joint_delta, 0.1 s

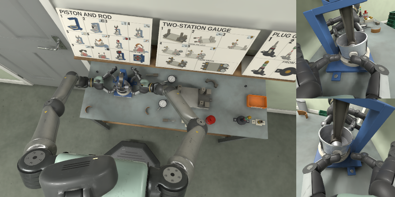R joints 47 27 -78 63 -25 29 107, 598 23 51, 17 90 -39, 95 -5 30, 21, tips 0 -20 128, 23 102 129, 0 19 131, -23 102 129. L joints 48 22 -71 25 -57 64 71, 591 111 51, 13 -97 -18, -96 -8 -28, 21, tips 0 20 128, 23 -103 129, 0 -19 131, -23 -99 132. Torso joints 850. Base. Camera 165 -145 1307, 27 3 -96, 12 -99 0

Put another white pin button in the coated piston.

R486505512518514482503501t500498501i500500500m500500501r500500500 L517487440482543544539501t500501502i500500500m500500500r500497497 B500500500
